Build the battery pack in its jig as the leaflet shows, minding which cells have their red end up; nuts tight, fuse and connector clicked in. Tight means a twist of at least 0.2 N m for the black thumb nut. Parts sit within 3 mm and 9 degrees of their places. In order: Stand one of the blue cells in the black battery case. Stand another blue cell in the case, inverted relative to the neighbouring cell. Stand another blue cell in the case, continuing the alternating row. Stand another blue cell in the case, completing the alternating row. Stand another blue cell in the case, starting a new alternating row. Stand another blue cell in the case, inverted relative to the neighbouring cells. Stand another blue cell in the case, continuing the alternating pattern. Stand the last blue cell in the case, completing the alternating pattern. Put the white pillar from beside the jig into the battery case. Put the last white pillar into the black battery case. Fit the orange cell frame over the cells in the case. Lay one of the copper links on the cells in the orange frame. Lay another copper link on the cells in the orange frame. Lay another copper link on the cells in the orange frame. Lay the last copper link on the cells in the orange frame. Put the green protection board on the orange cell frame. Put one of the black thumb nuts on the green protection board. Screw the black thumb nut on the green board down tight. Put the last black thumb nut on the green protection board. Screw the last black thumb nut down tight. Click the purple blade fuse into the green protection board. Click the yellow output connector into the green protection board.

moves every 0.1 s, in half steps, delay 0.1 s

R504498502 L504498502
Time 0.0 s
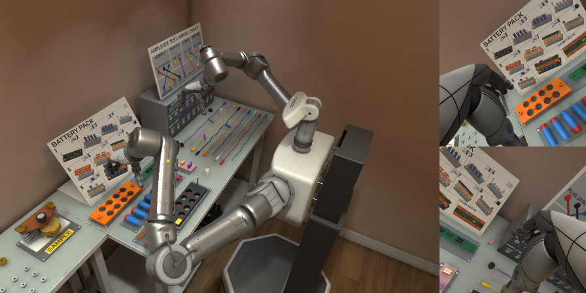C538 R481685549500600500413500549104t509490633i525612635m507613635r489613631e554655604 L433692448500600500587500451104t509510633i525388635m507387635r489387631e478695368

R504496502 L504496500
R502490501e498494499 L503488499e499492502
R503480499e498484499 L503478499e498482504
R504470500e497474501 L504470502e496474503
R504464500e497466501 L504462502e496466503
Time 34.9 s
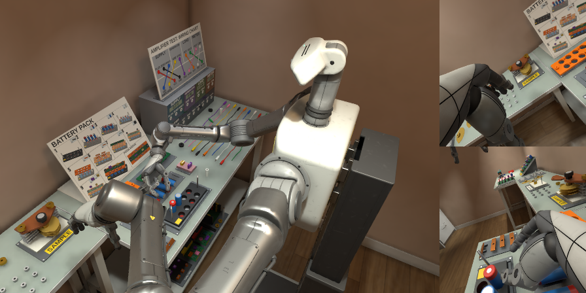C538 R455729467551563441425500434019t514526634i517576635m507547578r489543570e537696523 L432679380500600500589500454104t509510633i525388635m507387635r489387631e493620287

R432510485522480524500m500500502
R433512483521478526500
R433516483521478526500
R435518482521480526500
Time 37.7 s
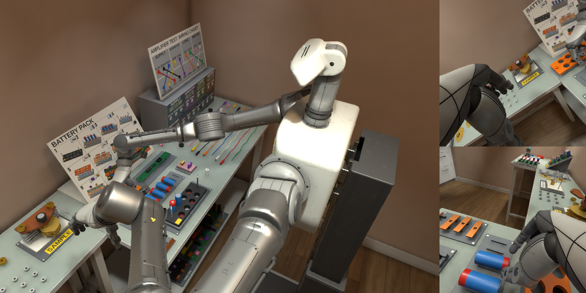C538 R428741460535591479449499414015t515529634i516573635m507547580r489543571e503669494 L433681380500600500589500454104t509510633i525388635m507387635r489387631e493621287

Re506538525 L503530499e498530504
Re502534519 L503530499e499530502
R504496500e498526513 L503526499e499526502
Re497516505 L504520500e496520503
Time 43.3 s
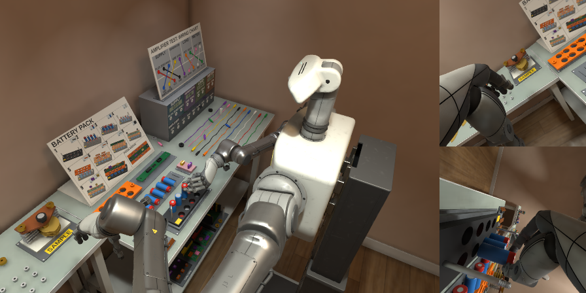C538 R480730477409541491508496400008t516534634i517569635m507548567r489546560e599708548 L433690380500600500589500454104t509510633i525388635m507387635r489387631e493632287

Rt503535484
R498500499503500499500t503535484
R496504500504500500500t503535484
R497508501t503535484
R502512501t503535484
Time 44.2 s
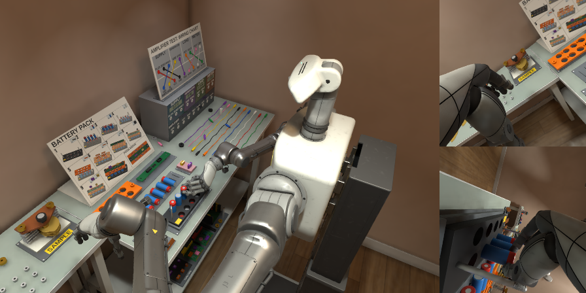C538 R479735477409542492508498400008t516534634i517569635m507548567r489546560e598708547 L433690380500600500589500454104t509510633i525388635m507387635r489387631e493632287

R503504499t503535484
Rt503535484
Rt503536484
Rt503536484
Rt502528489i505472489
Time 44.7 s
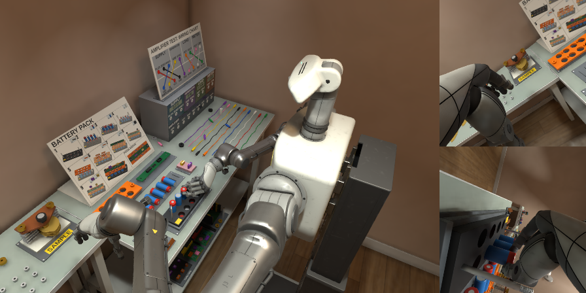C538 R479736477409542492508498400008t516534634i517569635m507548567r489546560e598709547 L433690380500600500589500454104t509510633i525388635m507387635r489387631e493632287

Rt500510497i501490497
Rt500499500i499500500
R502496501i499500500
R504492502i500501500
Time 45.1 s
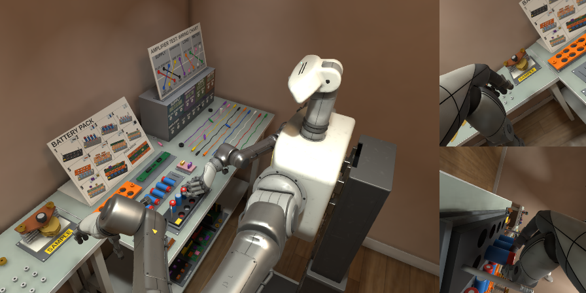C538 R479736477409542492508498400010t516533634i516570635m507548567r489546560e598709547 L433690380500600500589500454104t509510633i525388635m507387635r489387631e493632287

R504474502t500500499e499498502
R500458500501500498500t499498500i500502500e493500501
R487458496501504485500t499493500i500505500m500499504r500499503
R474468494501510471500t499494500i500504500m500499506r500498506
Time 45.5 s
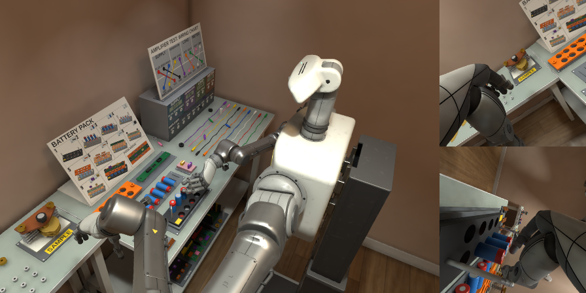C538 R479730477410543492508498400013t515531634i516573635m507548568r489546560e598708547 L433690380500600500589500454104t509510633i525388635m507387635r489387631e493632287

R463480493502514463500i500501500m499500506r500497507
R457488492500514462500t500499500m499500507r500499506
R457494492500514464500m500500503r500500505
R457496492500514464500m500500502
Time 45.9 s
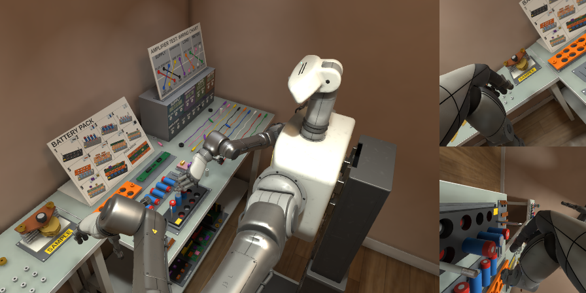C538 R471728475424565500498498400019t515526634i516576635m507547576r489544568e583711544 L433690380500600500589500454104t509510633i525388635m507387635r489387631e493632287

R457498492498514463500m500500502r500500502
R456500494496514462500
R456502494496514462500m500500502e415480483
R456502494495514464500m500500502e417480478
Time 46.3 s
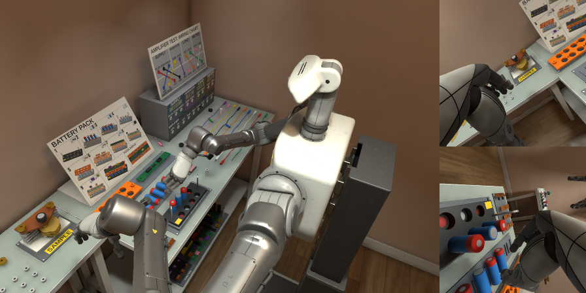C538 R462729474445583506487498401019t515526634i516575635m507547578r489544571e564709541 L433690380500600500589500454104t509510633i525388635m507387635r489387631e493632287

R456502494492514465500
R458504495492514465500
R458504495492514465500
R455504496491514464500
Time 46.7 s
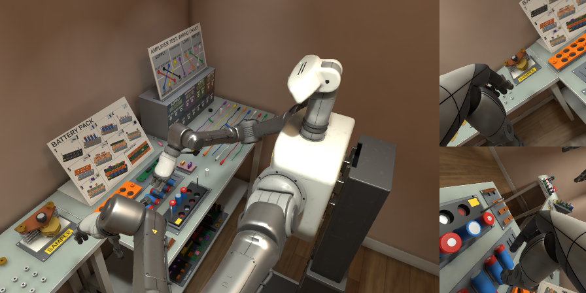C538 R453731473469595506476498403019t515526634i516575635m507547580r489544571e547704537 L433690380500600500589500454104t509510633i525388635m507387635r489387631e493632287

R455506496490514466500
R457508497490514466500
R457508497488514465500
R457510497487514467500
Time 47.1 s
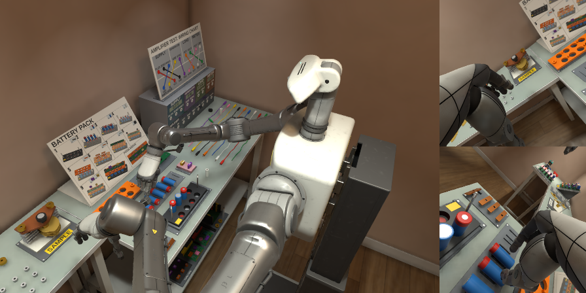C538 R444733472496600500466499406019t515526634i516575635m507547580r489544571e533697531 L433690380500600500589500454104t509510633i525388635m507387635r489387631e493632287

R457512497486514469500
R460514496486514469500
R462518495484514468500
R467522495484514470500
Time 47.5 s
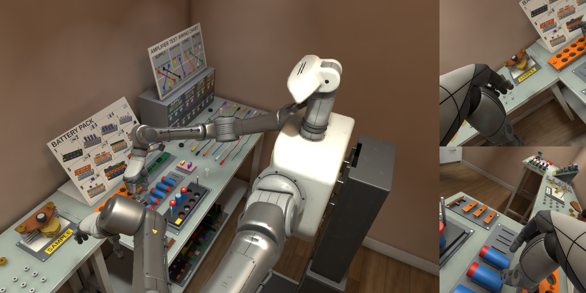C538 R436736470520597489456499410019t515526634i516575635m507547580r489544571e520691521 L433690380500600500589500454104t509510633i525388635m507387635r489387631e493632287

R479522497487510476500
R492518498492508485500
R502510501
hold
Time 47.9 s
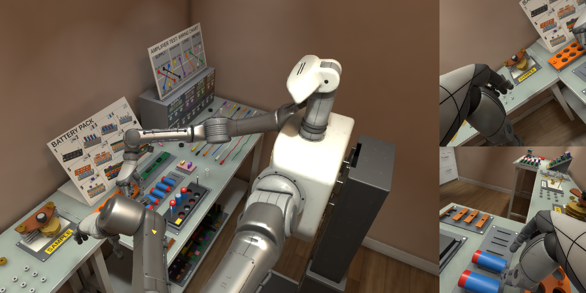C538 R432741469535591478450498414019t515526634i516575635m507547580r489544571e511685511 L433691380500600500589500454104t509510633i525388635m507387635r489387631e493632287

R504498502500500500500
hold
hold
R506506501502504501500i500498500
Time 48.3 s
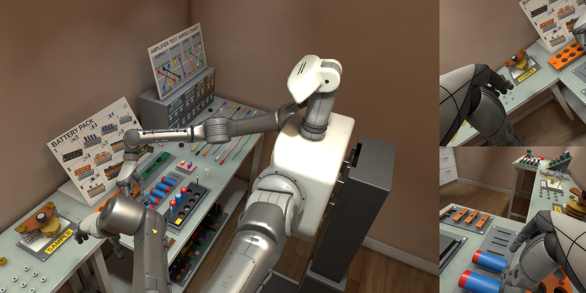C538 R432741469535591478450498414019t515526634i516575635m507547580r489544571e511685510 L433690380500600500589500454104t509510633i525388635m507387635r489387631e493632287

R512514499502508501500i500499500
R515520496t501509499i501491498m500500499r500500499
R513524495500504500500t500500501i500499500m500500501r500499500
R512520495t499500500i499500500m500500501r500500501
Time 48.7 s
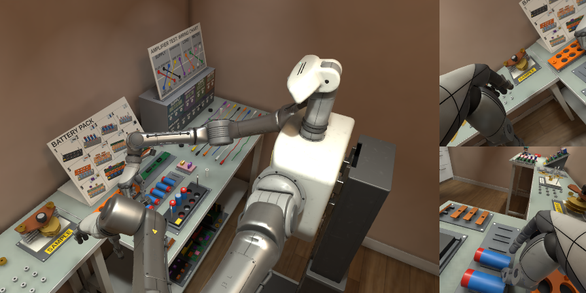C538 R433744468534591477446499416016t515528634i517572635m507547579r489544571e514689512 L433690380500600500589500454104t509510633i525388635m507387635r489387631e493632287

R512516495t500498501i499503501r500500501
hold
Rt499497501
R504500502t499496501
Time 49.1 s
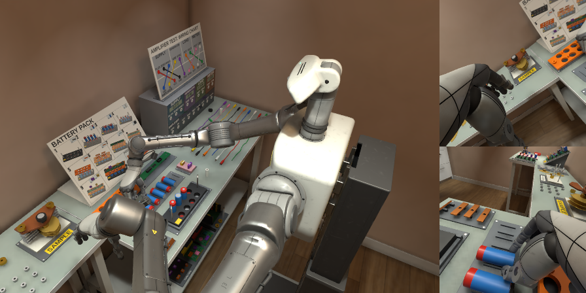C538 R435747467534591477446499416012t515531634i516573636m507547580r489543572e515691511 L433690380500600500589500454104t509510633i525388635m507387635r489387631e493632287

Rt499495501
Rt499494501
Rt500498501i500498500
Rt500499500i500494500
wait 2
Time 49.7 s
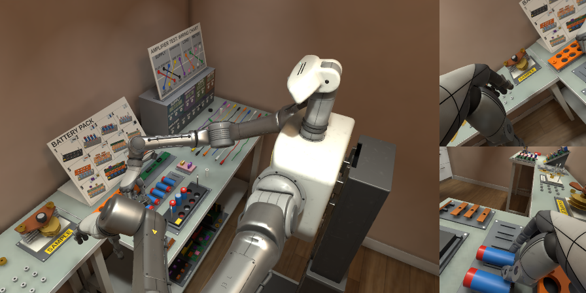C538 R435747467534591477446499416012t515531634i516571636m507547580r489543572e515691511 L433690380500600500589500454104t509510633i525388635m507387635r489387631e493632287

Rt501514496i502486495m500500498r500500498
Rt503528490i505472488m500500496r500500497
R504496502t504539483i507464482r500500497
R504484502t504535485i506467485m500500497r500500497
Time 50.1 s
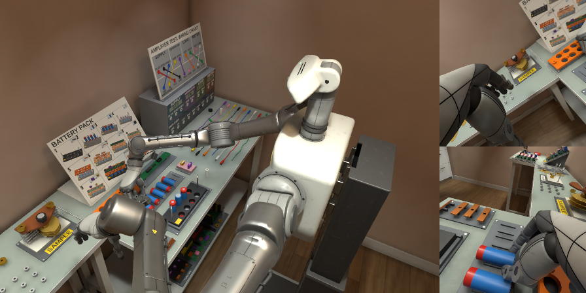C538 R435747467534591477446499416009t516532634i516568635m507547578r489543570e515691511 L433690380500600500589500454104t509510633i525388635m507387635r489387631e493632287

R504468502t503527490i505475490m500500497r500500497
R502452501t501518494i502482494m500500497r500500497
R503440499501498503500t501517495i500483494m500500497r500501497
R504430500506494514500t502521493i500479492m500500497r500501497
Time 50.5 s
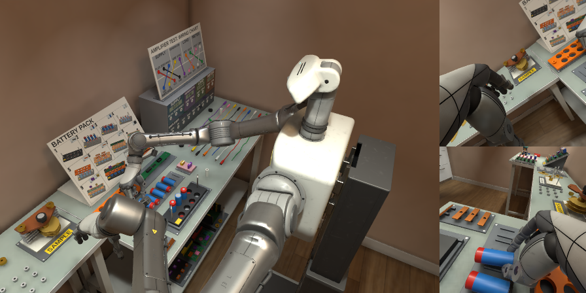C538 R435743468534591477446499416008t516533634i520568635m507547575r489543566e516690514 L433690380500600500589500454104t509510633i525388635m507387635r489387631e493632287

R510424498512488526500t503525491i504476491m500500497r500501497
R516424499516486530500t503529489i505473489m500500497r500501497
R520426501517486533500t504533487i506469487m500501497
R525430503515486534500t505536485i505466484r500501498
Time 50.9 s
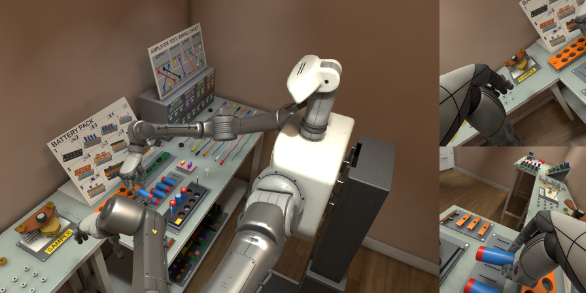C538 R436727468520597487452498412008t516533634i518568635m507547570r489545562e519689521 L433690380500600500589500454104t509510633i525388635m507387635r489387631e493632287

R532434507513486533500t505537483i506464482m500501498r500501499
R544442510513486533500t505537483
R555452515513486533500t505537483
R566470521510486534500t505536483
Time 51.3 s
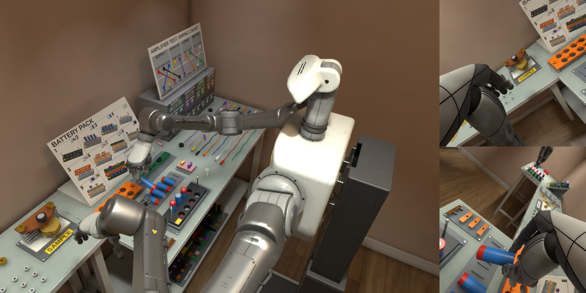C538 R441713469495600499462497408008t516534634i517569635m507548567r489546560e525688531 L433691380500600500589500454104t509510633i525388635m507387635r489387631e493632287

R571488523510486534500t505536483
R575498523510484534500t505536483
R575500523508484533500t505536483
R575502525506486534500t505536484
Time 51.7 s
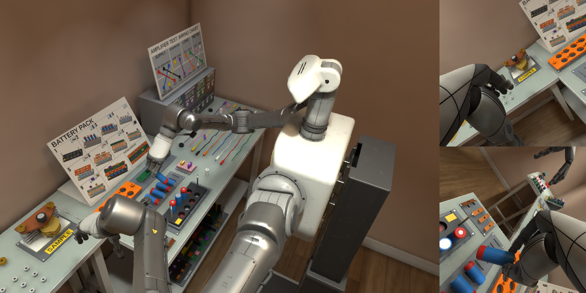C538 R452709473472596505471497404008t516534634i517569635m507548567r489546560e541694541 L433690380500600500589500454104t509510633i525388635m507387635r489387631e493632287

R575504525505486536500t505536484
R575504525505486536500t505536483
R574506527505486536500t505536483
R572516526505486536500t505536483
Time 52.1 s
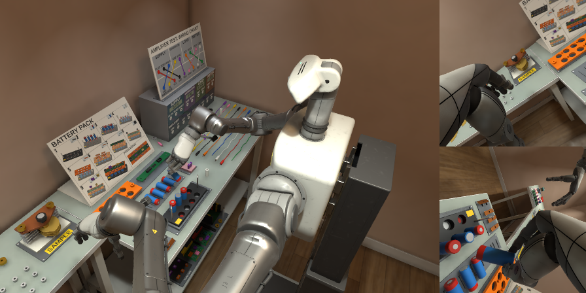C538 R468709479445583505484495401008t516534634i517569635m507548567r489546560e563701548 L433690380500600500589500454104t509510633i525388635m507387635r489387631e493632287

R566530523503486535500t505536483
R555546520502486537500t505536484
R541560516500486538500t505536484
R529568510498486537500t505536483
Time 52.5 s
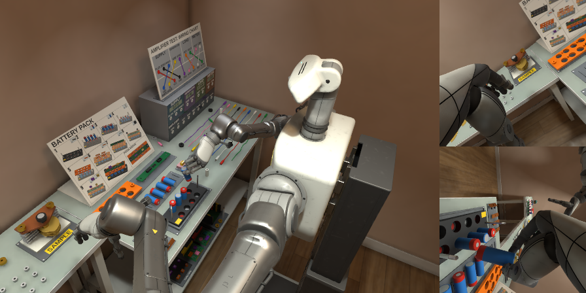C538 R480713483427568501494495400008t516534634i517569635m507548567r489546560e591705550 L433690380500600500589500454104t509510633i525388635m507387635r489387631e493632287

R519570507499486535500t503529488i505470487
R511558505499490529500t502521493i503478492m500501499r500501499
R506540505499492520500t502518494i503481493
R504518502499496511500t503522492i504477491e502488510
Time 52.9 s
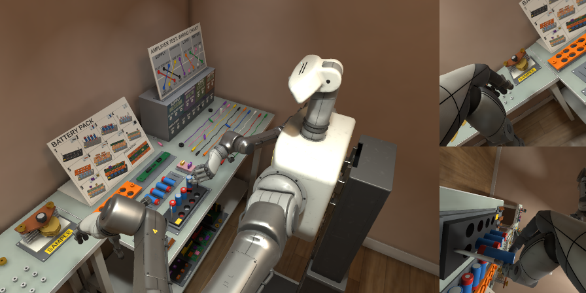C538 R485728485411545492506494400009t516533634i516569635m507549567r489547560e606703551 L433690380500600500589500454104t509510633i525388635m507387635r489387631e493632287

Rt502517495i503483495
Rt502521493i503480493m500500501
Rt503526491i504476491r500500501
R503500499t504531488i505471488
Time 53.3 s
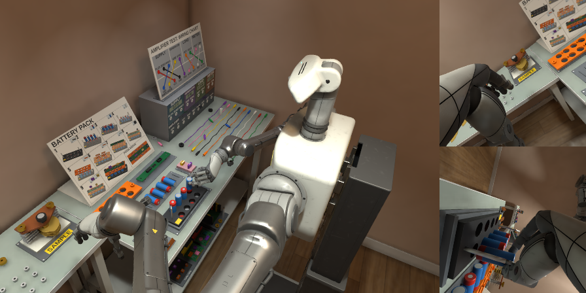C538 R485730485409540490508494401010t516532634i517568635m507549566r489547559e606701552 L433690380500600500589500454104t509510633i525388635m507387635r489387631e493632287

R500504500496500498500t504534485i506468485
R500506500495500496500t505538483i507465483
R500508500t505537483
R500510500t505537484
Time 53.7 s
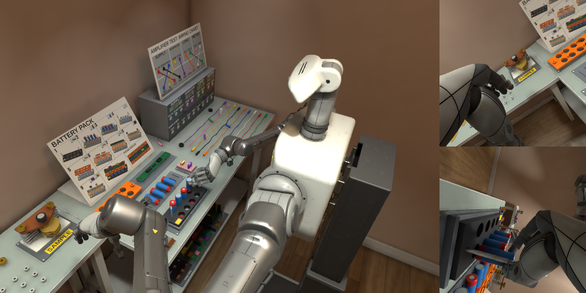C538 R484731485410542489508492401009t516533634i517568635m507549567r489547560e605700553 L433690380500600500589500454104t509510633i525388635m507387635r489387631e493632287

R503516499t505537483
R503518499t505537483
R503516499t504534485i506468485
R503512499t505537484i507465483
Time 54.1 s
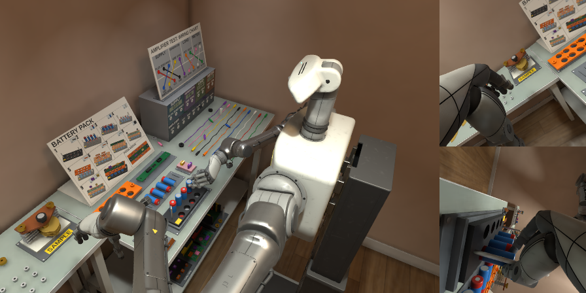C538 R484734486410542489508492401009t516533634i516568635m507549567r489547560e604700553 L433690380500600500589500454104t509510633i525388635m507387635r489387631e493632287

R503506499t505537483
Rt505537483
Rt505537484
Rt505537484
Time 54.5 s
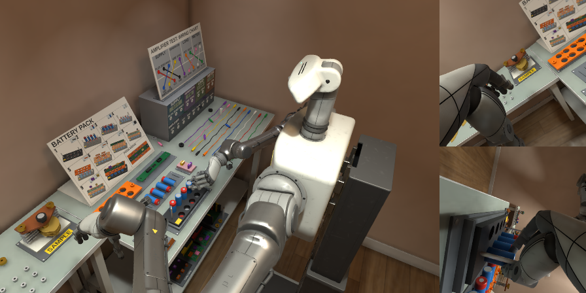C538 R484736486410542489508492401009t516533634i517568635m507549567r489547560e604700553 L433690380500600500589500454104t509510633i525388635m507387635r489387631e493632287

Rt503529489i505473489
Rt501510497i501490497
Rt500499500i499500500
R503496499i499500500
